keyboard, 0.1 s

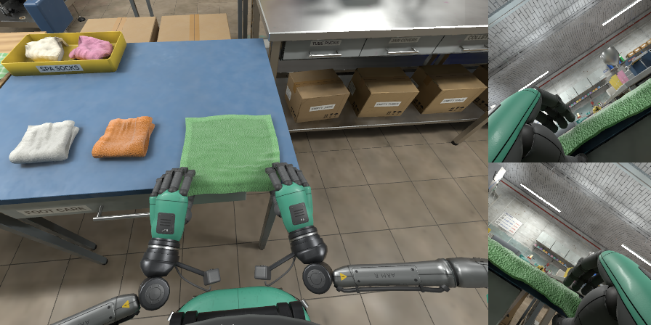R 73 467 270, -23 49 84, -13 -87 48, 41, tips 15 18 124, 21 73 125, 4 74 125, -12 75 121, -27 73 109. L -121 462 254, 9 48 87, -4 87 -48, 44, tips 15 -16 124, 21 -76 126, 4 -74 125, -12 -75 122, -28 -74 109. Base. Head -5 47. Camera 1265, 1 82 57, 100 -1 0

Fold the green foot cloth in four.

R> d1 r1 s2 x8 thumb 0 1 0 index 0 -1 0 middle 0 -2 0 ring 0 -1 0 little 0 -2 0 L> r1 s1 x8 thumb 0 -2 0 index 0 2 0 middle 0 2 0 ring 0 2 0 little 0 2 0
